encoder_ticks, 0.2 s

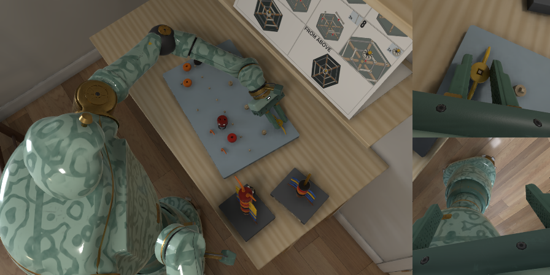R joints 116 46 -80 139 -102 116 -123, 282 -159 293, 0 0 -100, 0 -100 0, 110. L joints 67 57 -83 82 -76 39 -63, 574 269 41, 42 -59 -69, -82 -57 0, 25. Torso joints 341. Base. Camera 399 -243 1187, -6 40 -92, 99 -10 -11
3373,2572,1133,3634,891,3371,647,110,2816,2696,1104,2983,1181,2495,1327,25,341,0,0,2048

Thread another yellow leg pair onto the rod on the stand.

3373,2572,1133,3634,891,3371,647,110,2816,2694,1104,2981,1181,2496,1326,15,341,0,0,2048
